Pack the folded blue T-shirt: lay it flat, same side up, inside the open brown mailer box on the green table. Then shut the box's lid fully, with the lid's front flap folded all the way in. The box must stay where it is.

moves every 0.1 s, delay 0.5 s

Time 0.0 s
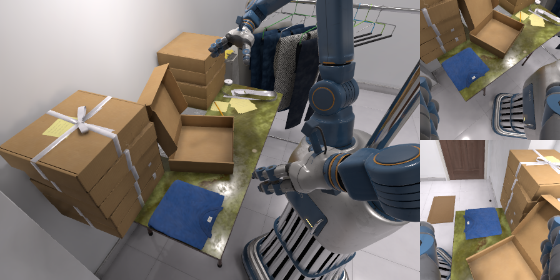C544 R517596461450546427417498556115t500428616i515570617m485570617e584533446 L541595329468566568586490550115t500572616i515429617m485429617e629531303

hold
R499500500
R496502499500501500500
R490504497500503499500
R482507495500505499500
R476510492500506498500
R471513489500508497500
R466514487500510497500
R463515484500512496500
R461517480499514495500
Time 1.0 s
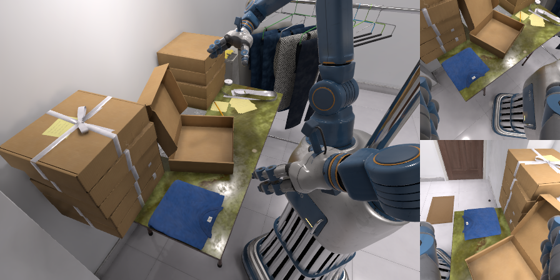C544 R512598460447547429419498559115t500428616i515570617m485570617e583533446 L541595329468566568586490550115t500572616i515429617m485429617e629531303

R461519477499515494500
R463520474499516493500
R467521471499518491500
R472522468499518490500e487501493
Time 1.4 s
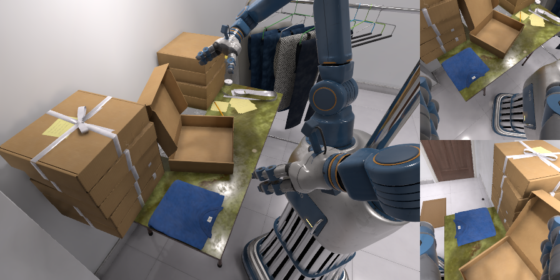C544 R498604454440549437428503570115t500428616i515570617m485570617e580534447 L541595329468566568586490550115t500572616i515429617m485429617e629531303

R479523466499518489500e486500491
R484524464500519488500e487500490
R492524467502519488500
R500522468503518489500
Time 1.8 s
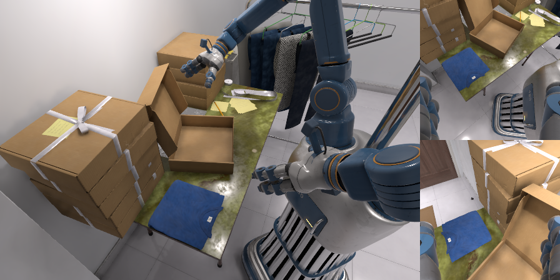C544 R481613442433556451448512585115t500428616i515571617m485570617e576536448 L540595329468566568586490550115t500572616i515429617m485429617e629531303

R507519471504517489500
R512518474505515489500
R514516477505513491500e491499487
R517513481506512492500e492498486
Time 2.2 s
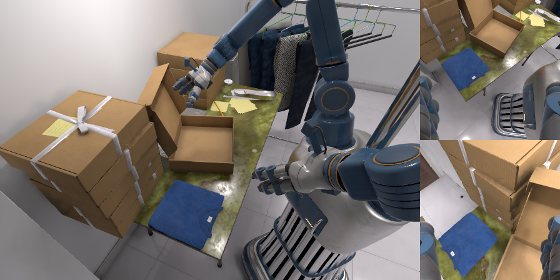C544 R474622429432566467472518594115t500428616i515571617m485571617e569536444 L540595329468566568586490550115t500572616i515429617m485429617e629531303

R517509484507511493500e494499488
R517507488506509494500
R515505491505507496500
R512504494504505497500
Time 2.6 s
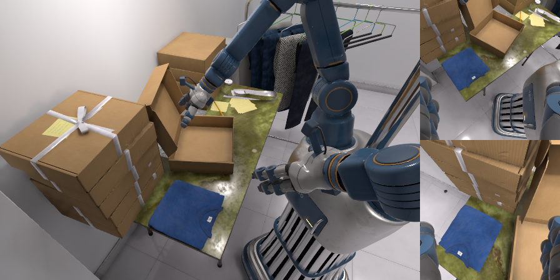C544 R479632415439579490501513599115t500428616i515571617m485571617e565536439 L541595329468566568586490550115t500572616i515429617m485429617e629531303

R508502496503503498500
R505501498502502499500
hold
hold
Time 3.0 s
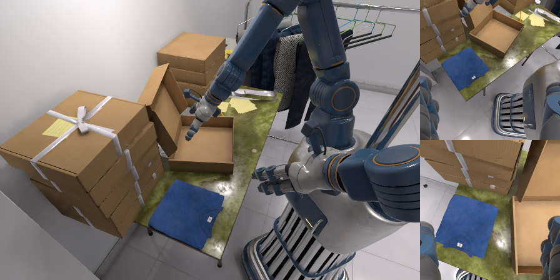C544 R486635410446584506516504599115t500428616i515571617m485570617e564536435 L541595329468566568586490550115t500572616i515429617m485429617e629531303

hold
R500501500 L501501500
R500505500e500504499 L501504500e500505500
R500509501e501509499 L500509500e500510500
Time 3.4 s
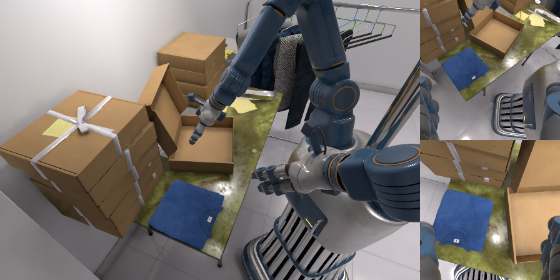C544 R488636409448585511520500598115t500428616i515571617m485570617e563536434 L541595329468566568586490550115t500572616i515429617m485429617e629531303

R500513501e501514500 L500513500e500515500
R500517500e501518500 L500517500e500518500
R501521500e499521500 L500521500e500520500
R501524500e497522499 L500525500e498520500
R500525500e496521499 L500525500e498520500
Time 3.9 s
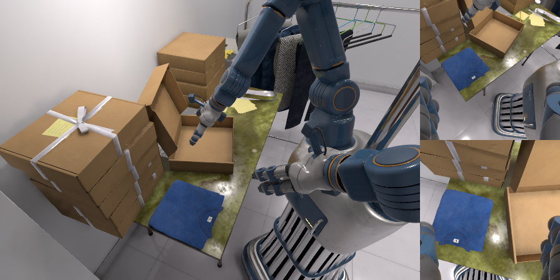C544 R488637409448585510520500598115t500428616i515571617m485571617e563538433 L541597329468566568586490550115t500572616i515429617m485429617e629533303

R500522500e498521499 L500521501e500520500
R500519500e500520500 L501519500e501520500
R501519500e500520500 L501519500e501520500
R501520500e500520500 L500520500e500520500
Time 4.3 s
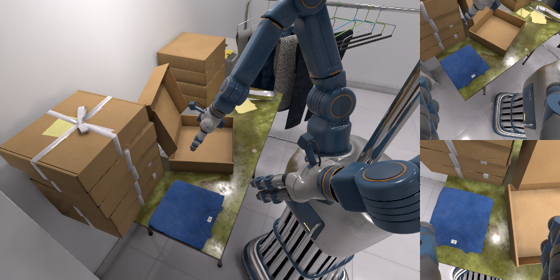C544 R488647409448585511520500598115t500428616i515571617m485571617e562547433 L541607329468566568586490550115t500572616i515429617m485429617e628541303

R500519500e501520500 L500519500e500520500
R500519500e500520500 L500520500e500520500
R500519500e500520500 L501519500e500520500
R500520500e499520500 L501520500e500520500
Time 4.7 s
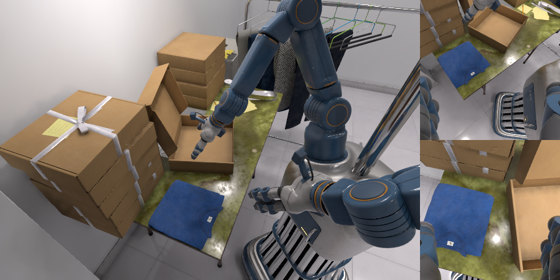C544 R488656409448585511520500598115t500428616i515571617m485571617e562556433 L541616329468566568586490550115t500572616i515429617m485429617e628550303

R500520500e500520500 L500519500e500520500
R500519500e501520500 L500519501e500520500
R501519500e500520500 L500520501e500520500
R501519500e500520500 L500519500e500520500
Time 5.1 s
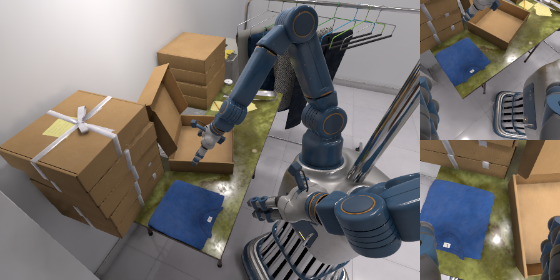C544 R488666409448585511520500598115t500428616i515571617m485571617e562565433 L541626329468566568586490550115t500572616i515429617m485429617e628559303

R500520500e500520500 L500519499e500520500
R500520500e500520500 L500520500e500520500
R500520500e500520500 L501520500e500520500
R500519500e500520500 L501520500e500520500
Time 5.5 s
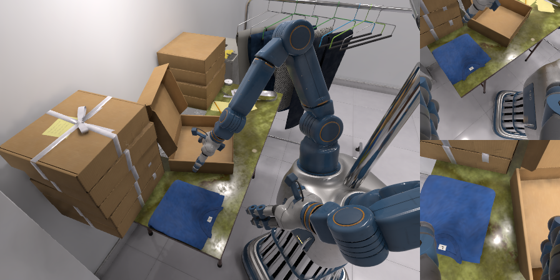C544 R488675409448585510520500598115t500428616i515571617m485570617e562574433 L541635329468566568586490550115t500572616i515429617m485429617e628568303

R500519500e501520500 L500519500e500520500
R501519500e501520500 L500519500e500520500
R501520500e500520500 L500520500e500520500
R500520500e500520500 L501520501e500520500
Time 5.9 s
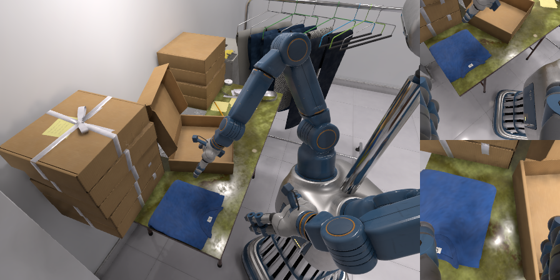C544 R488684409448585510520500598115t500428616i515571617m485571617e562583433 L541644329468566568586490550115t500572616i515429617m485429617e628577303

R500519500e500520500 L500519501e501520500
R500518500e501519500 L500517500e501520500
R500515501e503518501 L500515499e502520500
R500511500e504515501 L501511500e502517501
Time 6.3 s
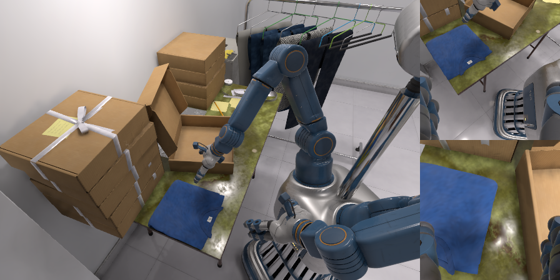C544 R488693409448585510520500598115t500428616i515571617m485571617e562591433 L541652329468566568586490550115t500572616i515429617m485429617e628586303

R501506500e502509501 L501507500e501510501
hold
hold
hold
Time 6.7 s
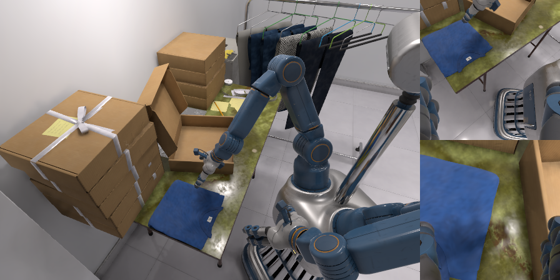C544 R488701409448585510520500598115t500428616i515571617m485571617e562600433 L540660329468566568586490550115t500572616i515429617m485429617e629595303

hold
hold
R498503500498501500500t500502500i500497500m500497500 L503498494
R497506500497502500500t500509500i500491500m500491500 L506497486
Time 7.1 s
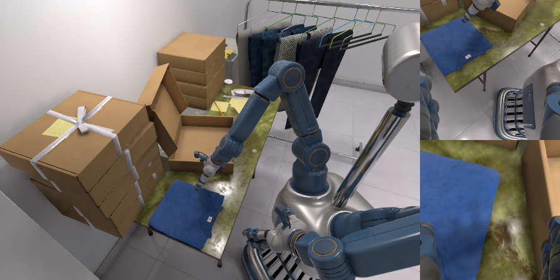C544 R488702409448585510520500598115t500428616i515571617m485571617e563602434 L541662329468566568586490550115t500572616i515429617m485429617e629597303

R495508500495503500500t500512500i500488500m500488500 L508495477
R494510501493504500500t500511499i500489499m500489499 L511493471
R493511501493504500500t500510499i500490499m500490499 L512492469
R493511500493504501500t500511500i500489500m500489500 L512493469
R493512500493504501500t500512500i500488500m500488500 L512493469
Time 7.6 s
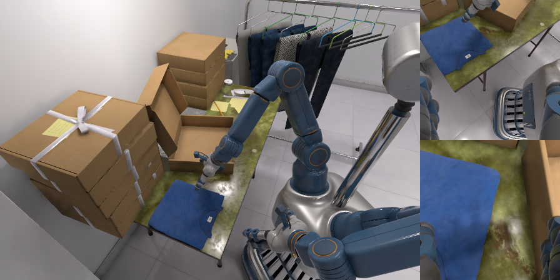C544 R488703409448585509521502598115t500430616i515569618m485569618e562603433 L541661327468566568586490550115t500572616i515429617m485429617e630597303

R494512501493504500500t500503500i500498500m500498500 L512493470
R493511501493504500500t500510500i500492500m500492500 L510494473
R494511500493503501500t500503500i500496500m500496500 L508495478
R495510500493503501500t500504500 L506496484
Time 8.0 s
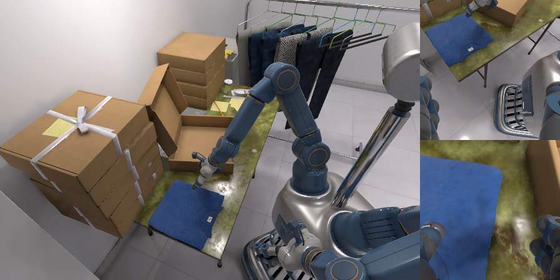C544 R485708409448585504526511596089t500443616i515555617m485555617e558605433 L546658315468566568586490550115t500572616i515429617m485429617e633598302

R496508500494503500500t500509499i500493499m500493499 L505497489
R496505500496502500500t500501500i500499500m500499500 L503499494
R497504500498501500500
R499502500499501500500
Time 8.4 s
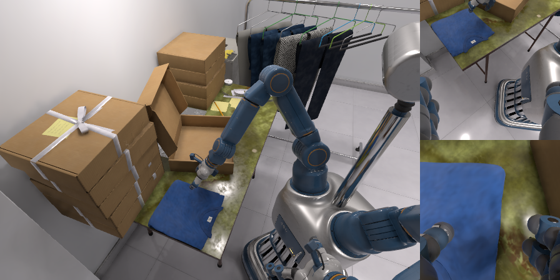C544 R481714409448585497532523592070t500454616i515546618m485546618e553608434 L552655301468566568586490550115t500572616i515429617m485429617e634598301

Ri500501500m500501500
hold
hold
R500500500
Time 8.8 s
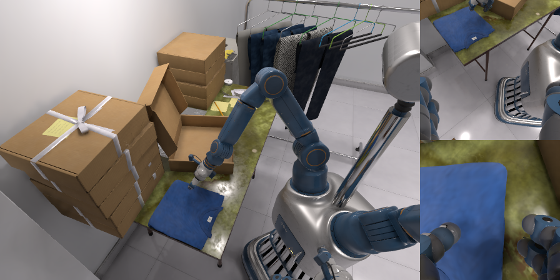C544 R480716409448585494535528589063t500457616i515542617m485542617e551610435 L553655298468566568586490550115t500572616i515429617m485429617e634598301

R500502500
R500505500
R499505499
R499505499
R500505499 L500499500
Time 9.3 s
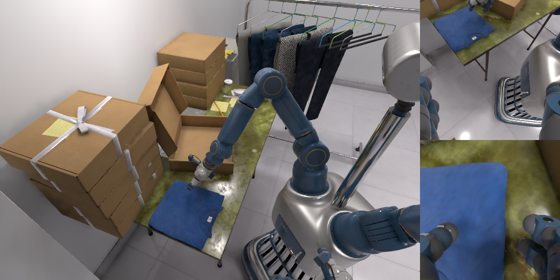C544 R480717409448585494536529589066t500455616i515544617m485544617e551610435 L553655298468566568586490550115t500572616i515429617m485429617e634598301

R500506500
R500506500
R500505499
R500505499
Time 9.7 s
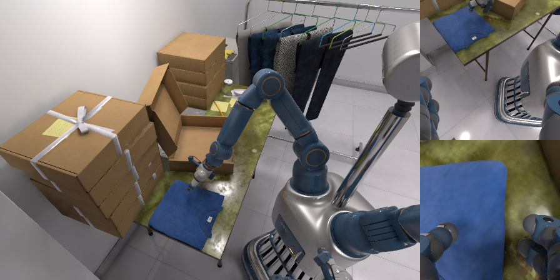C544 R479719409448585494536529589066t500455616i515544617m485544617e549612436 L553655298468566568586490550115t500572616i515429617m485429617e634598301

R500505500
R500505500
R500505499
R500506499
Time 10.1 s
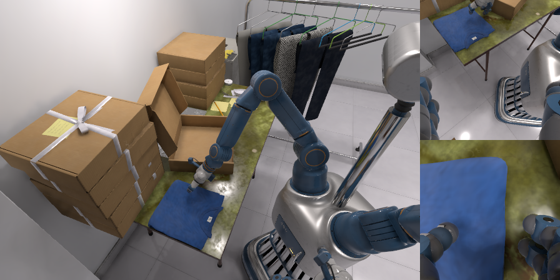C544 R479721408448585494536529589066t500455616i515544617m485544617e547613436 L553655298468566568586490550115t500572616i515429617m485429617e634598301

R500500500
Rm497502501
hold
hold
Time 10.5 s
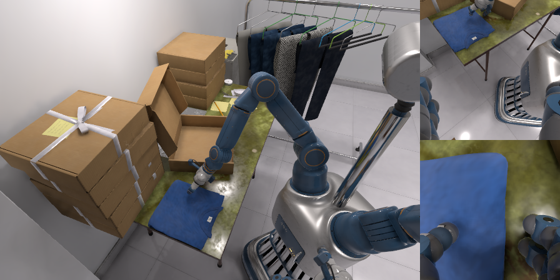C544 R479724408448585494536529589066t500455616i515544617m486543617e546615437 L553654298468566568586490550115t500572616i515429617m485429617e634598301

hold
Rm497502501
hold
R498500495
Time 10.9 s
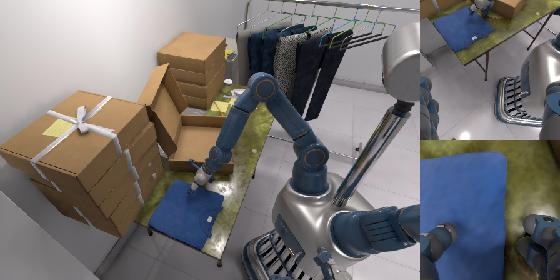C544 R479723408448585494536529589066t500455616i515544617m486543617e546615437 L553655298468566568586490550115t500572616i515429617m485429617e634598301

R495499489
R494499486m497502500
R494499486
R494500485
R494500485
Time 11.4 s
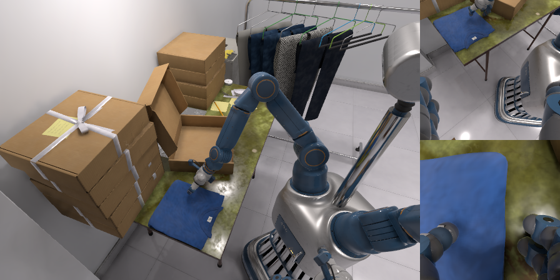C544 R479723408448585494536529589066t500455616i515544617m486543618e546615436 L553655298468566568586490550115t500572616i515429617m485429617e634598301

R494500485m498499500
R494500485
R494500486m499498500
R493500486
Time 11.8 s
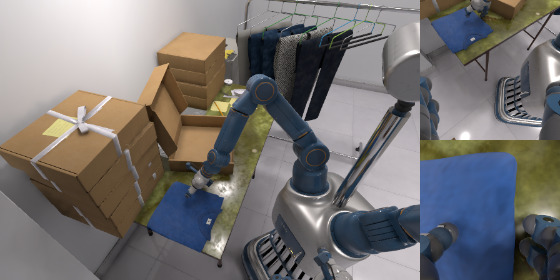C544 R477723402448585494536529589067t500455616i515544617m484546618e543615432 L553655298468566568586490550115t500572616i515429617m485429617e634598301

R496497491m499498500
R499492497m499498500
R499482499503499501500m500499500
R498472496509497500500i500499500m501499500
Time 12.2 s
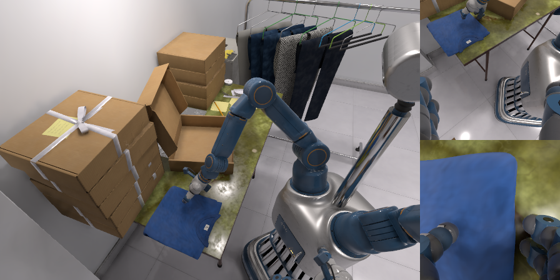C544 R474723395448585494536529589067t500455616i515544617m484545617e541616428 L553655298468566568586490550115t500572616i515429617m485429617e634598301

R499472490514496499500
R502477484516495499500t500501500m501499500
R505485479517495499500t500502500i500499500m501498500
R507492476518495499500t500501500m501499500
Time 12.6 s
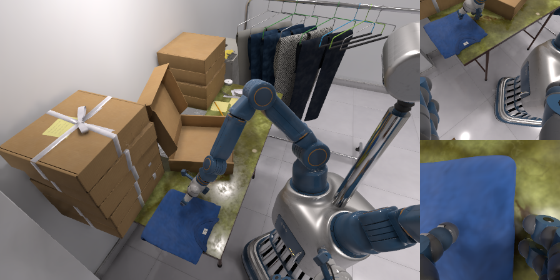C544 R473719393447585495535527589066t500455616i515544617m483544617e542615426 L553655298468566568586490550115t500572616i515429617m485429617e634598301

R508496476518495499500t500502500i500498500m500498500
R508497476518496499500t500501500i500499500m500499500
R508498476518496499500t500502500i500499500m500499500
R508498475518495499500t500501500
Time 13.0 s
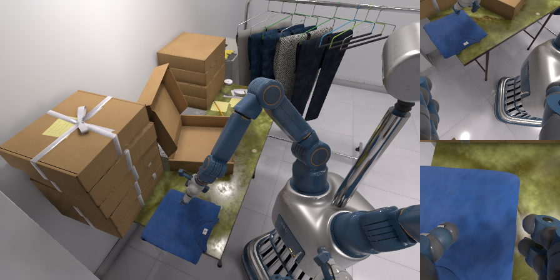C544 R474709385448585513528502596065t500456616i515543617m485543617e545612419 L553655298468566568586490550115t500572616i515429617m485429617e634598301

R508497475518495499500t500502500i500498500m500498500
R508497476517495499500t500501500i500499500m500499500
R508497476517495499500t500502500i500499500m500499500
R508497476518495499500t500505499i500496499m500496499
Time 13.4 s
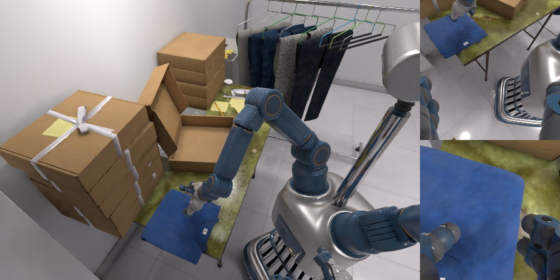C544 R477708375448580530522478595063t500457616i515542617m485542617e541615406 L553655298468566568586490550115t500572616i515429617m485429617e634598301

R508498476518495499500t500502500i500497500m500497500
R508498476518495499500t500503500i500497500m500497500
R509497476518495499500t500499500i500499500m500499500
R509497476517495499500t500501500i500499500m500499500
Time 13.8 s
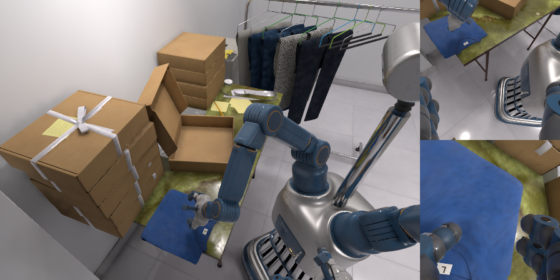C544 R481707365446570547514453587060t500458616i515541618m485541617e540620392 L553655298468566568586490550115t500572616i515429617m485429617e634598301

R508497476517495499500i500499500m500499500
R508498477518495499500
R508498477518495499500t500502500i500499500m500499500
R508498476518495499500t500501500
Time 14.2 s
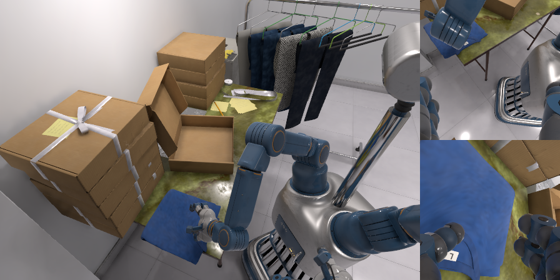C544 R485705352443554561506428569055t500461616i515538617m485538617e541627377 L553655298468566568586490550115t500572616i515429617m485429617e634598301

R505504475517495499500t500502500i500499500m500499500
R501512474517495499500t500499500
R496523473518494499500t500501500i500499500m500499500
R491533473518494499500t500499500i500499500m500499500
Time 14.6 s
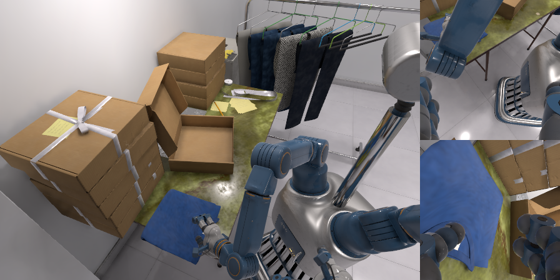C544 R489704343439540569501414550053t500462616i515537617m485537617e545636363 L553655298468566568586490550115t500572616i515429617m485429617e634598301

R491537477515495500500t500501500
R494536485511496500500t500500499
R498531494507497500500t500499500
R500525502
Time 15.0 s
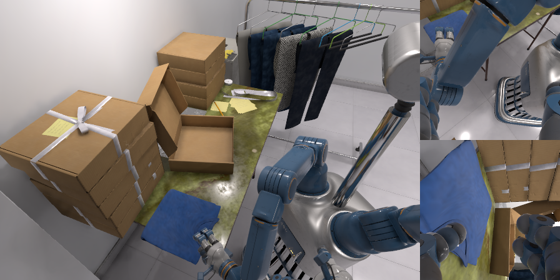C544 R489710331434521572496403525052t500463616i515537617m485537617e549653350 L553655298468566568586490550115t500572616i515429617m485429617e634598301

R500515504t500498501
R500505502
hold
hold
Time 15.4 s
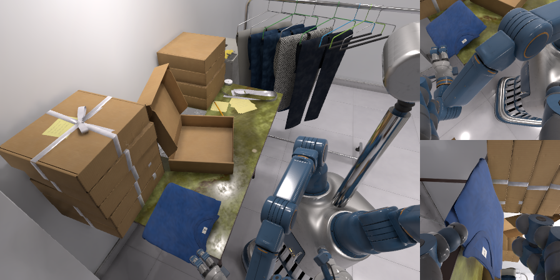C544 R487725324431509571495400507049t500464615i515536617m485536617e553678344 L553655298468566568586490550115t500572616i515429617m485429617e634598301

R493500504t500503500i500497500m500497500
R487501507500499499500t500504499
R482502510500497499500t500502500i500498500m500498500
R481502511t500505500i500495500m500495500
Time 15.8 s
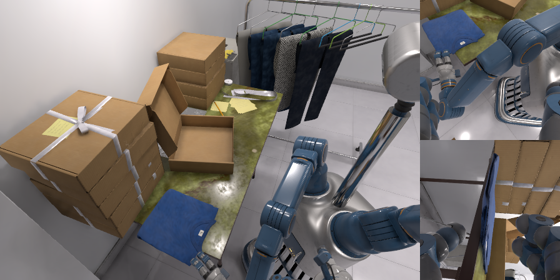C544 R487729325430508571495400506051t500462616i515536617m485536617e553681344 L553655298468566568586490550115t500572616i515429617m485429617e634598301

R482502510500498500500
R484501508500497500500t500505500i500495500m500495500
R488500507t500505500i500495500m500495500
R491500505500499499500t500505500i500495500m500495500
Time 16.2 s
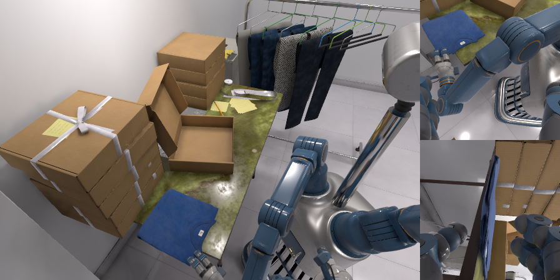C544 R482730328429509569494400506046t500465616i515534617m485534617e550680346 L553655298468566568586490550115t500572616i515429617m485429617e634598301

Rt500504499i500497499m500498499
R499500501t500509497i500493498m500493498
Rt500504500i500496500m500496500
Rt500503501
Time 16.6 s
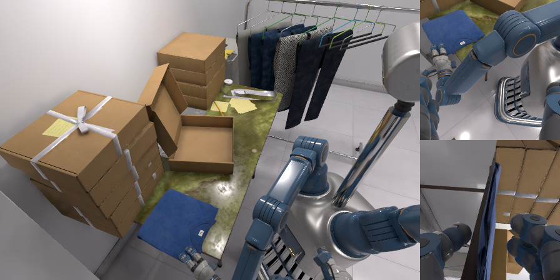C544 R475730332427509567494400506037t500470616i515529617m485529617e547679348 L553655298468566568586490550115t500572616i515429617m485429617e634598301

Rt500502501i500497501m500497501
Rt500504501i500496501m500496501
Rt500505500i500496500m500496500
Rt500499500i500495500m500495500
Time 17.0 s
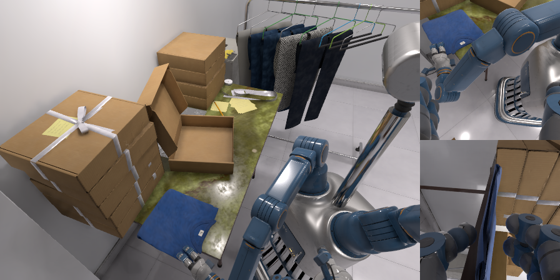C544 R473730332426509567493400506025t500477615i515524616m485524616e546679349 L553655298468566568586490550115t500572616i515429617m485429617e634598301

Rt500498500i500494500m500494500
Rt500505498i500497499m500497499
Rt500515493i500492495m500492495
Rt500522486i500486490m500486490
